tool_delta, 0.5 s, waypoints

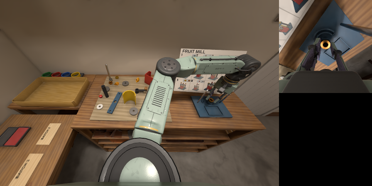R 472 474 371, 0 100 0, 64 0 -77, 29. Base. Head 0 49. Camera 1338, 0 75 66, 100 0 0

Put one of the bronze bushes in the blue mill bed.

R500500512500500500490
